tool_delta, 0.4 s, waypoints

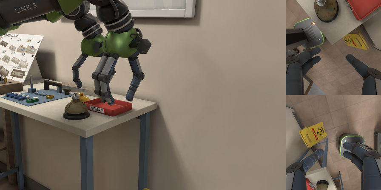R -48 144 564, -6 100 -4, -72 -7 -69, 45, tips 0 -31 146, 12 30 146, -12 30 146. L -152 168 801, -11 99 -2, 97 11 21, 60, tips 0 39 146, 12 -38 147, -12 -38 147. Base. Camera 1196, 1 24 97, 100 -4 0

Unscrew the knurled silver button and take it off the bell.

R493499498499502499501t500500500i500500500m500500500 L507497500500499500499t500500501i500500500m500500500 B493538590
